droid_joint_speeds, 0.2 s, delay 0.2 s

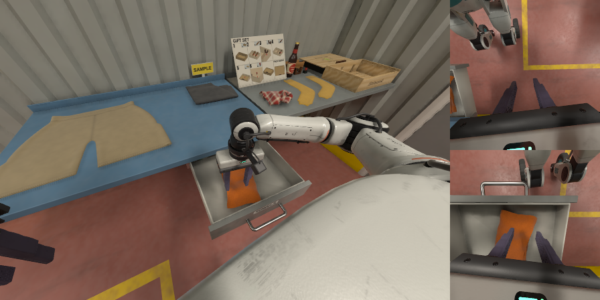R joints 55 56 -63 125 -108 98 -101, 362 -228 812, 1 0 -100, 27 96 0, 60. L joints 97 60 -83 125 100 -99 65, 359 238 948, 0 0 -100, 1 100 0, 45. Torso joints 311. Base. Head -32 46. Camera 139 -42 1281, 59 -37 -72, -52 -85 0

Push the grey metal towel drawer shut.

[0.00, 0.01, 0.00, 0.01, 0.00, 0.00, 0.00, 0.53, 0.00, 0.00, 0.00, 0.01, 0.00, 0.00, 0.01, 0.65, 0.000, 0.000, 0.000, 0.00, 0.00, 0.00]
